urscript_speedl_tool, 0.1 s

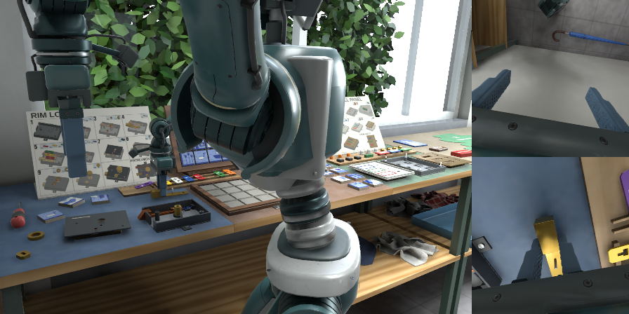R -234 426 1199, 1 100 0, -41 0 91, 23. L -217 133 508, 1 100 0, 43 0 -90, 110. Base. Camera 452, 0 25 97, 100 -2 0

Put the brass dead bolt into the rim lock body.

speedl(in_tool([0.008, -0.022, -0.091, 0.00, 0.00, 0.00]), a=5) # right
rq_move(255) # right
speedl(in_tool([0.000, 0.000, 0.000, 0.00, 0.00, 0.00]), a=5) # left
rq_move(0) # left
set_base([0.000, 0.000, 0.00])
